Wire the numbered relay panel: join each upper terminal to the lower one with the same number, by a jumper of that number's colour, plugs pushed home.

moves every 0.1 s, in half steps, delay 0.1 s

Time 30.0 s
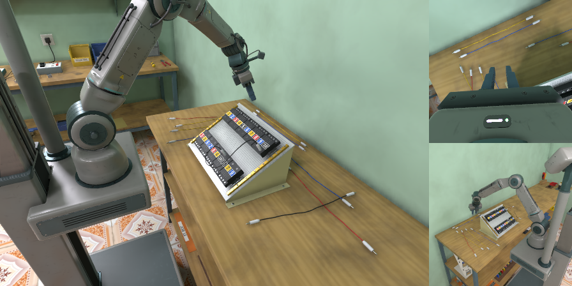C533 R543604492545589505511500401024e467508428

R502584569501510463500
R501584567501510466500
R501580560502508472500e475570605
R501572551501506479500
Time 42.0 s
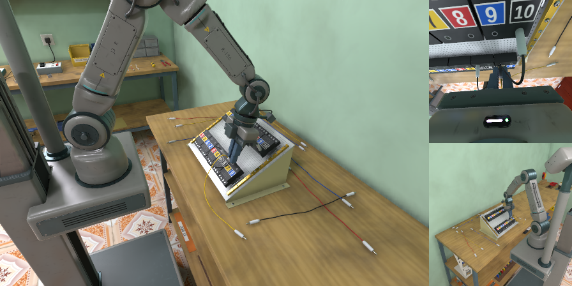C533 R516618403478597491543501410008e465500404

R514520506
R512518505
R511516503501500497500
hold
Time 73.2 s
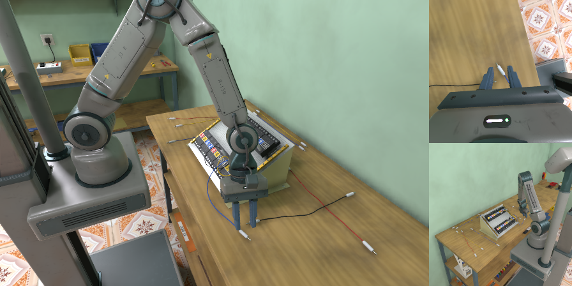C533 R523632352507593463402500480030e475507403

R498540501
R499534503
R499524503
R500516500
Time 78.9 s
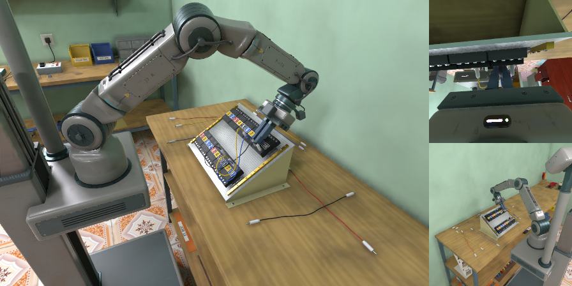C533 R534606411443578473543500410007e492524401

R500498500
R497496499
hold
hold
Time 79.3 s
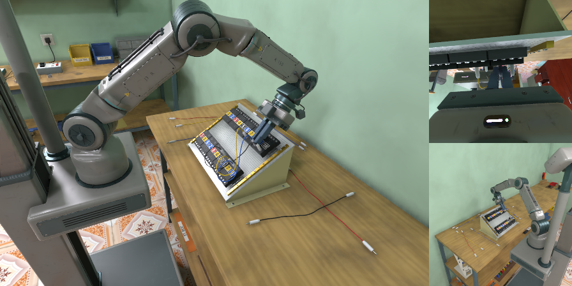C533 R534606411445579474543500410007e491522400

R498496501500500500510
hold
hold
hold
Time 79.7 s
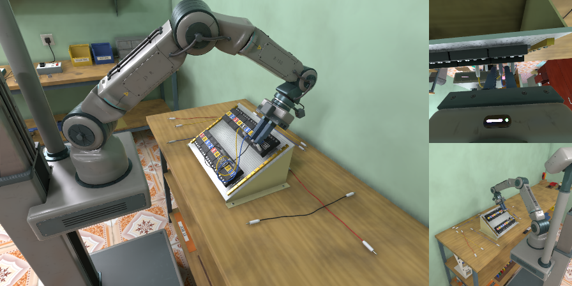C533 R533605411445579474543500410017e490521400

R503500501
R508490503
R515478508
R527456518502502499500
R535438534503502496513
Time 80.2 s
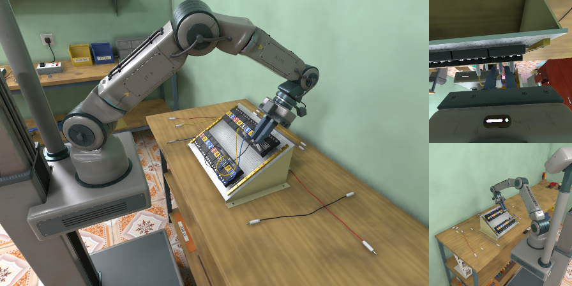C533 R535604412445579474543500410017e491522401

R531432556505504488500
R518436579507508478500
R504452599511512469500
R496472610514514466500
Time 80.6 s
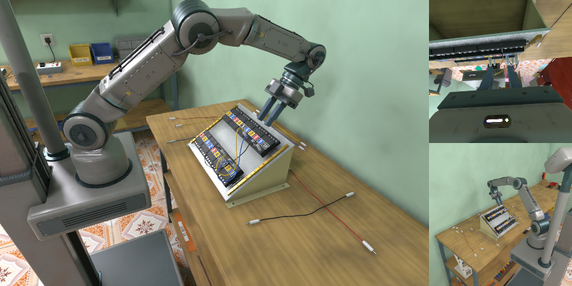C533 R541591422450584478540500408030e490521405

R493490618514516461500
R494496620514516457500e447454520
R495500622514518452500
R496502619513518451500
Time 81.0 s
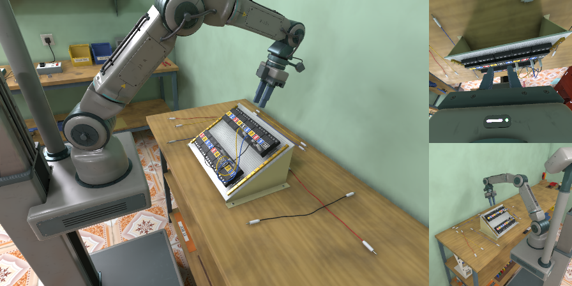C533 R539587445473596491530500405030e480512410

R497506618512520449500
R497510616511520447500
R498522611509520448500
R499538604507518447500
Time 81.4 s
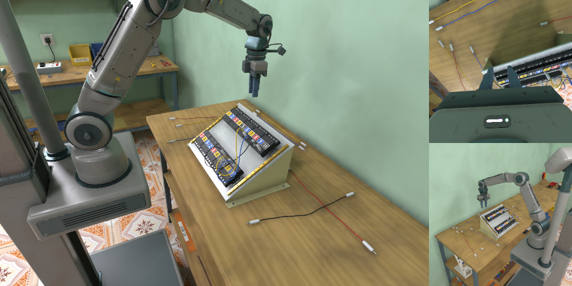C533 R538589469507600501517500401030e468505416

R503558593503518449500
R501574580503518449500
R503588563500518453500
R502596553500516455500
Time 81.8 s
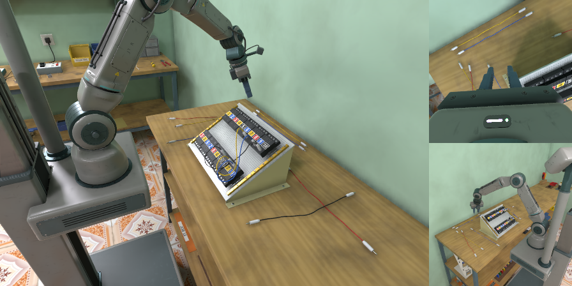C533 R538599488541591501504500400030e461505430

R505602540499514458500e469554619
R502602530497512463500e466566618
R504592521497508472500
R504578516497506481500
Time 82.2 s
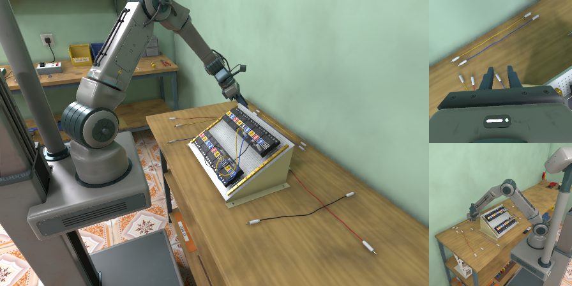C533 R538618497564577496494500400030e454514453

R503556510499504489500
R501534506
R501514502
R502504499499500498500
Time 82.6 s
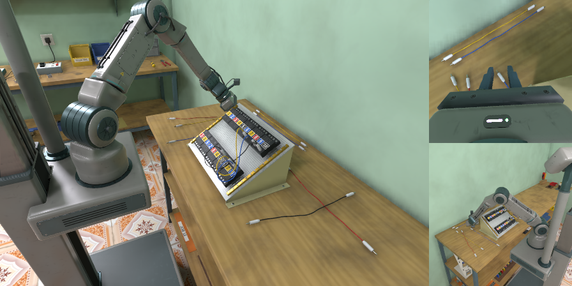C533 R538631500570571494491500400030e451524465

hold
hold
hold
R497520499499500503500
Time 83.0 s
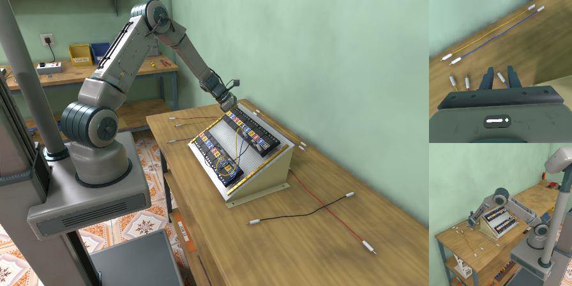C533 R538631500571570493491500400030e451525466

R494538501499502503500
R496546500
R498536501
R499524498
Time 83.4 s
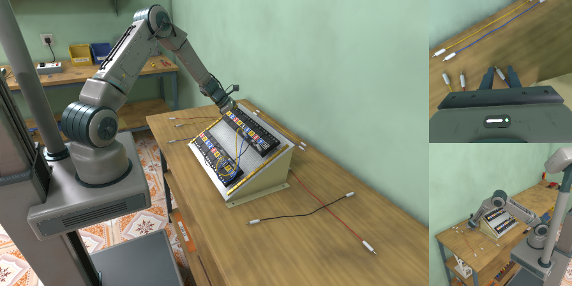C533 R538638500570571492490499401030e451529468

R500514500
hold
hold
hold
R500502500500500500470
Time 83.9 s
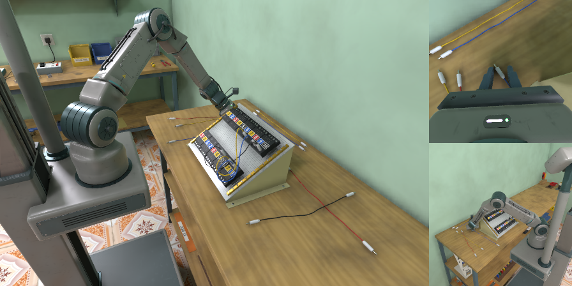C533 R537640500570571493490500401030e451531470

hold
hold
hold
hold
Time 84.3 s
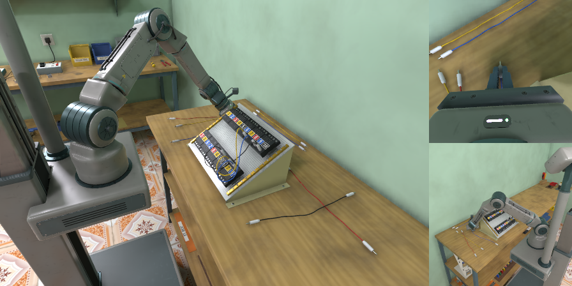C533 R537640500570571492490500401008e451531470

hold
R500490500499498503500
R498474501500498504500
R487446502502496508500
R471426506502494513500
R448414509502488521500
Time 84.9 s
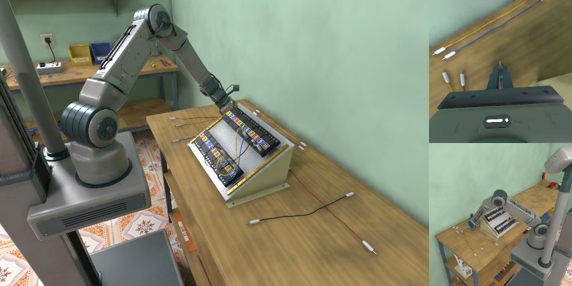C533 R536636500568573494491499400008e452527466

R429416511501486529500
R415420514500482536500
R407426516499480538500
R404428518499478541500
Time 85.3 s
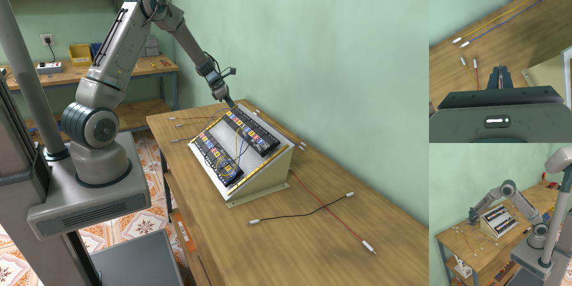C533 R524619503555584500501500400008e452511450

R401428517498478544500
R401426517494478546500
R401426517493476544500
R400426515491476545500
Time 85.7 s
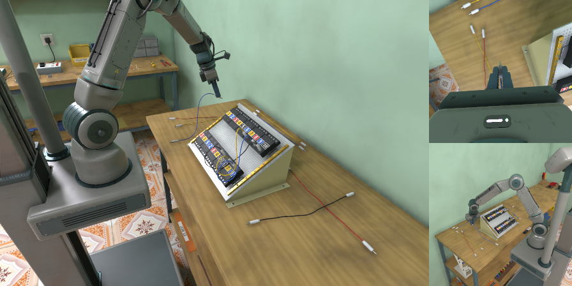C533 R504604506529596504516500401008e453503436

R399424513491478543500
R403424512490480541500e506498490
R404424513490480537500e505502497
R406424510488482533500
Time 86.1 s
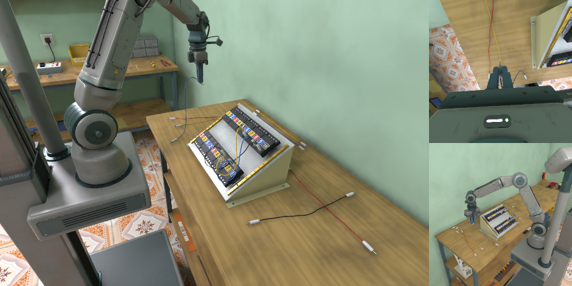C533 R484589508500600501531500405008e452501431

R411430501490484528500
R433452474492490520500
R463482445495494512500
R500510417496498506500
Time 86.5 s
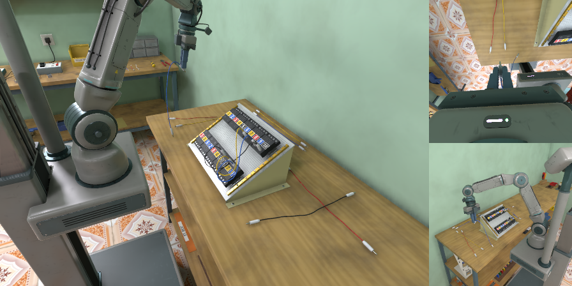C533 R468575508483598493541501409008e451500430

R525526404
R540530394
R542526393
R542528393
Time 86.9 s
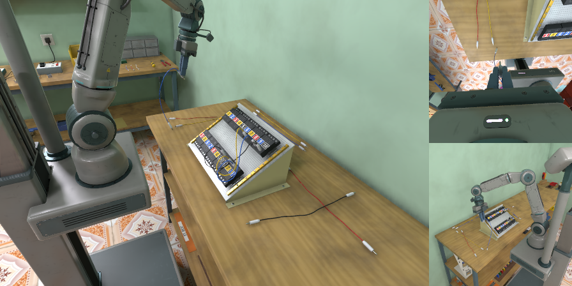C533 R471579489480598492542501409008e445495419

R538532395
R534538395
R530544397
R530550397
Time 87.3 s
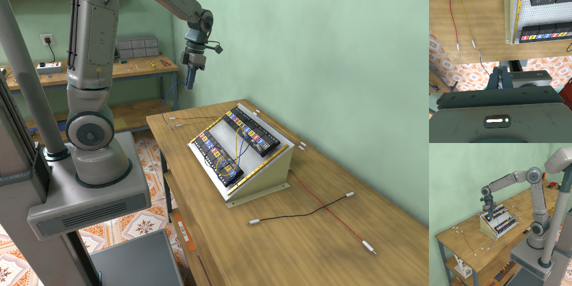C533 R479585468480598492542501409008e440491411

R532552400
R537550400
R540548403
R547552411
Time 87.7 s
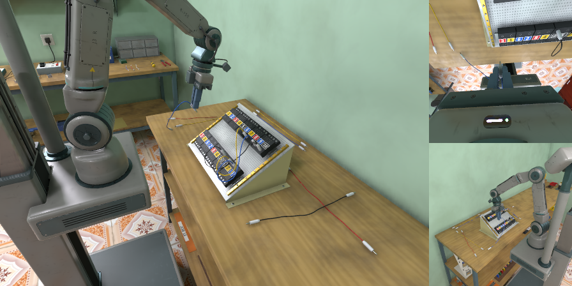C533 R485596448480598492542501409008e439491406

R550556423
R548562449
R543560474
R529546496
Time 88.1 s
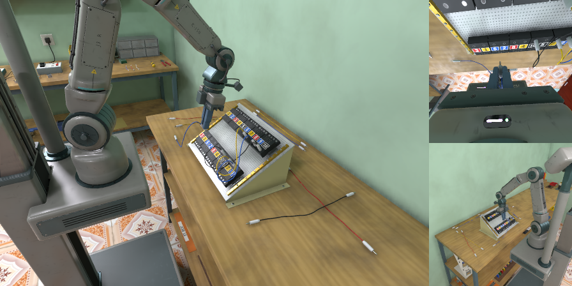C533 R495607433479598492542501409007e448493405

R517528503
R508512503
hold
hold
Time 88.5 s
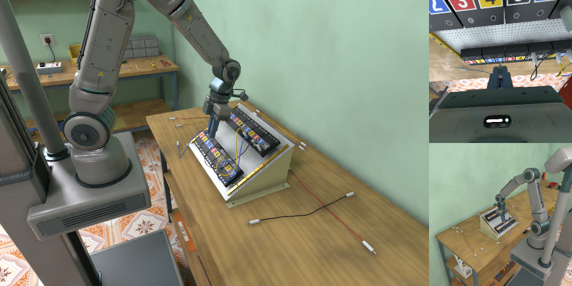C533 R499614432480598491542501409007e455496406

hold
R502504504
R507508505498500501500e517506498
R507510505
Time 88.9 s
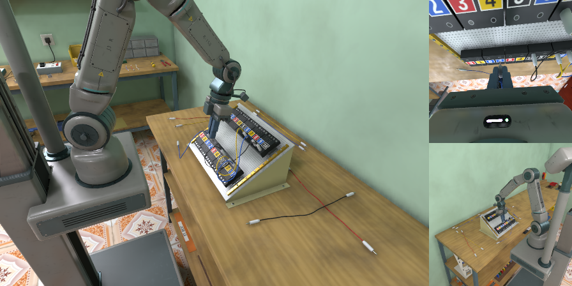C533 R499614433480598491542500409007e456496406

R506508504
R504508503
R506510504
R511516503
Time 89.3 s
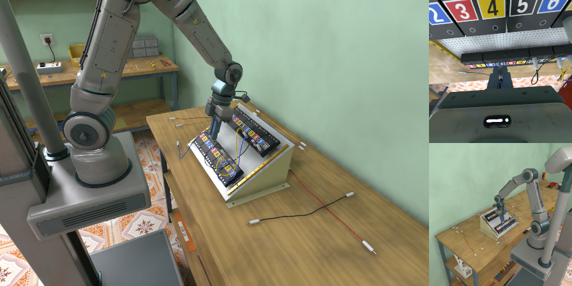C533 R501616433480597490542500409007e459497406

R512520505
R513522507
R513522507
R513520507
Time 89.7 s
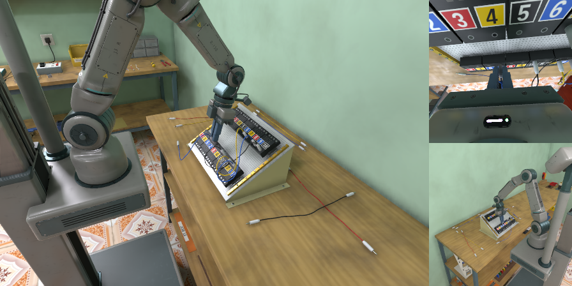C533 R502618434479597490542500409008e462499407

hold
hold
R504506503
R500498500
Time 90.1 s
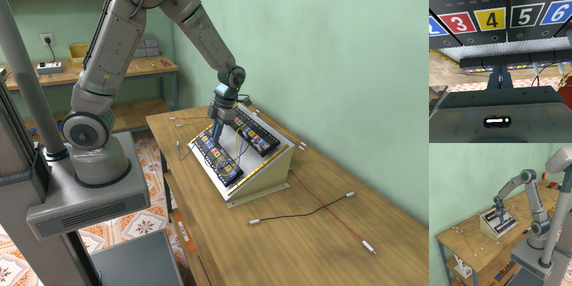C533 R502619434478597489542500409008e463500407

R498496501
hold
hold
R500496500500500500510
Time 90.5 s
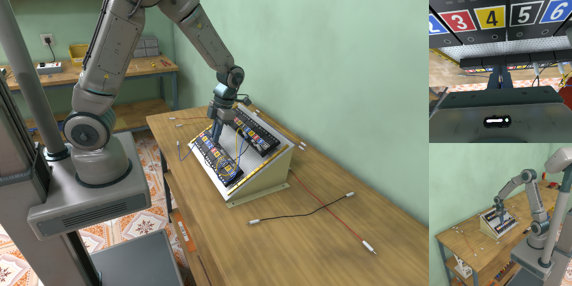C533 R502619434480597490542500409008e461499407

hold
hold
hold
R501494502
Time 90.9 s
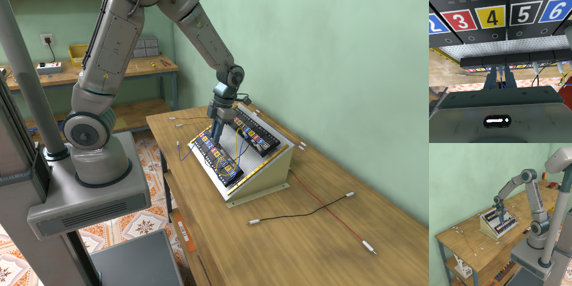C533 R502618434480597490542500409018e461499406

R504482503
R509460504
R514432506
R513408509
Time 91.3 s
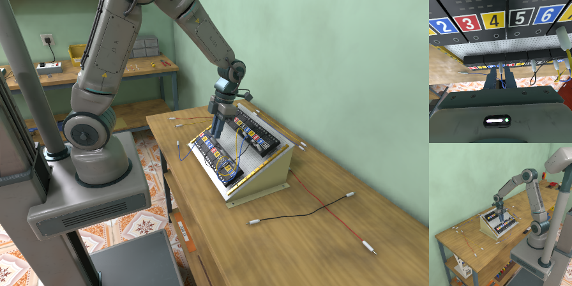C533 R503613435480597490542500409018e459498406

R509396513
R489402522
R461418533
R431444544
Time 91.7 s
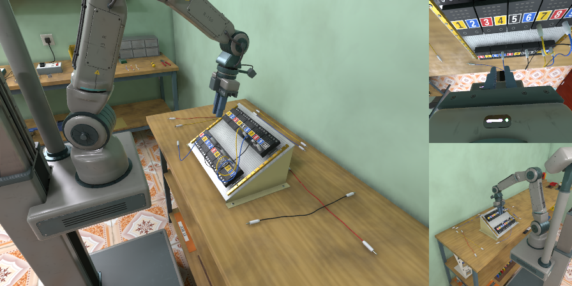C533 R503593438480597491542500409018e450494405

R412472552500498500500
R406496553502490499513
R409512551504476494500
R422526545508458489500
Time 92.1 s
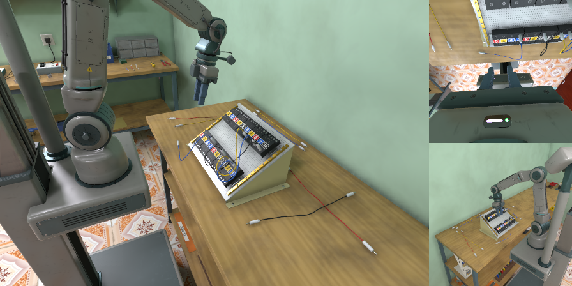C533 R486588448481598490546500411031e437490405

R440536537512442485500
R457544531516432483500
R470548524519428484500
R476550519520426487500
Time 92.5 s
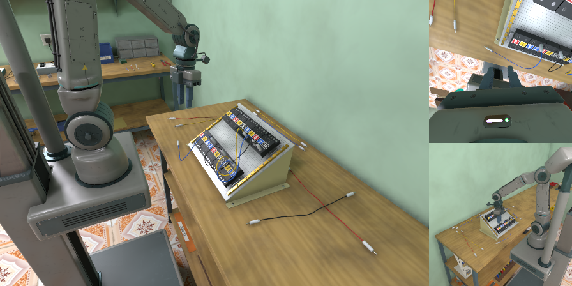C533 R474596455495600494578500437031e428488405

R482550518522426491500
R484550517523428493500
R483552515524428494500
R484552513526428498500
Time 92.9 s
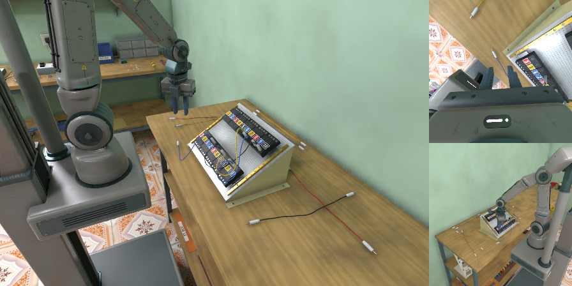C533 R470606459501600509599500483031e426488405

R486554512525426501500
R486558512525426505500
R485564510524426508500e609524498
R487568509522434509500e628536491
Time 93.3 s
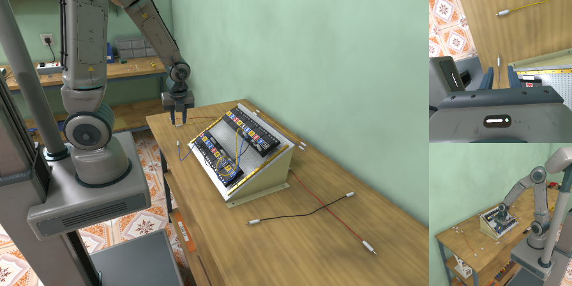C533 R467617461491597524594501533031e435490407

R488570506517446507500e630546490
R488560506512462505500e604544496
R491542505506480504500
R496522500503492501500
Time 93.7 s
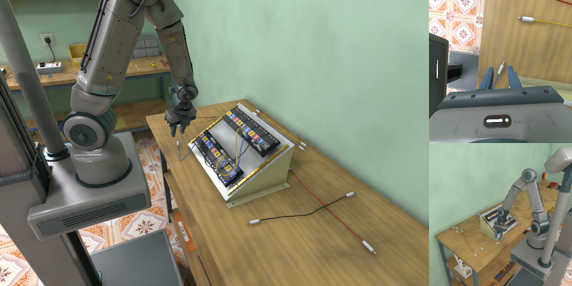C533 R465630462477593529578500563031e460498406

hold
R500502500
hold
hold
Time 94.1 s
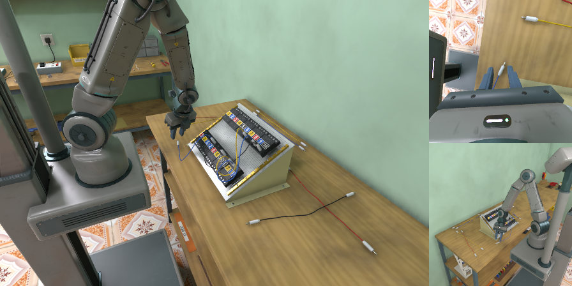C533 R464632462476593529577500564031e464500406

R501518497498502501500
R501534497497502499500
R502542499
R500534500
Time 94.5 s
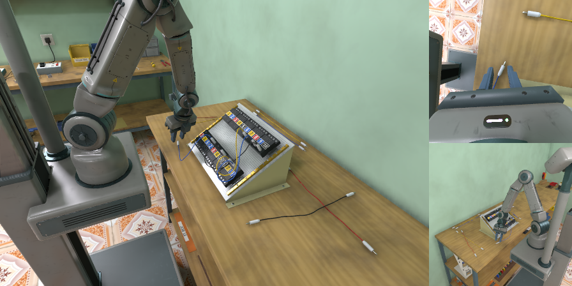C533 R465637462476593528577501563031e467502408

R499524498
R499514498
R500506500
hold
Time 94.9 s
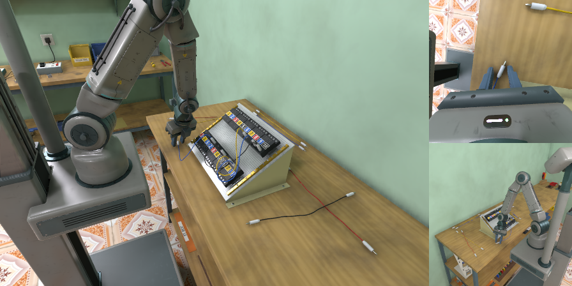C533 R464641462477593528577500563031e472506409

R500502500500500500469
hold
hold
hold
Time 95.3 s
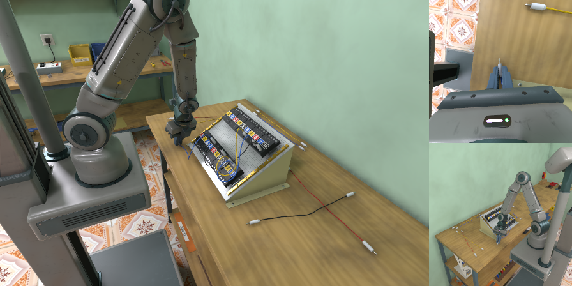C533 R465641462477593528577500563007e473506409

hold
hold
R500490500498502501500
R502474499497506499500
R508446498493516495500
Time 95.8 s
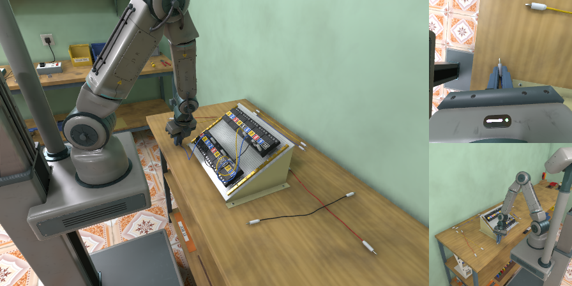C533 R464640462477593528578501563007e472506409

R514424497487530491500
R521412496478544489500
R527412495473552487500
R532416493469558489500
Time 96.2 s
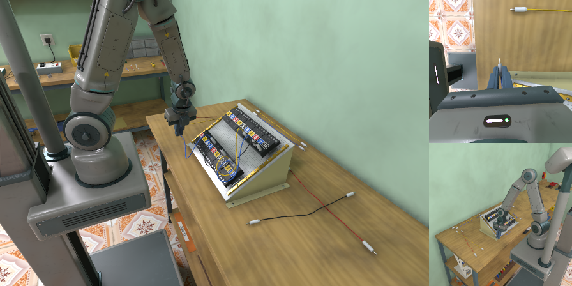C533 R467627461487596523588501547007e451495410

R535424489466560490500
R534430487466560495500
R534436487465560498500
R535440484467560501500
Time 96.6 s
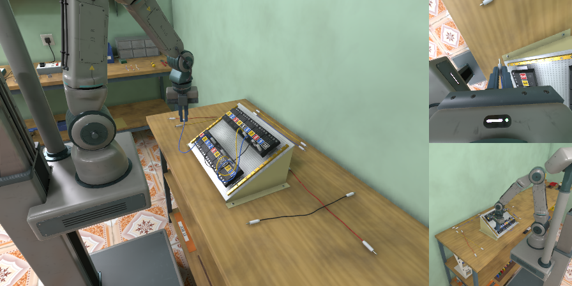C533 R474611460499600504600501509007e434490410

R537444484466560504500
R540448482468562507500
R543452483468560512500
R548458480470560515500
